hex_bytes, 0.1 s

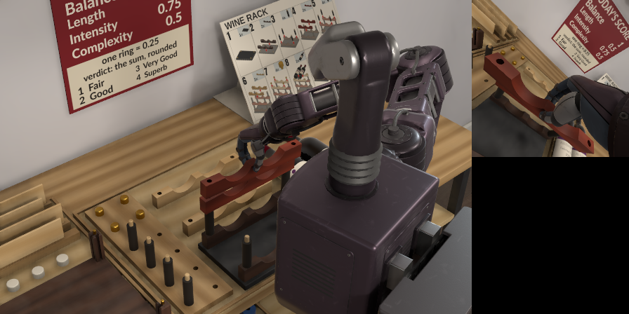R 29 982 1263, 0 100 1, -63 -1 77, 17, tips 14 25 105, 19 54 105, 5 54 105, -8 36 47, -18 35 43. Base. Camera 1209, 0 61 79, 100 1 0

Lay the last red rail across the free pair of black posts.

7D76F1818800800800FA6800800800800800800800800800800800800800800800800800800
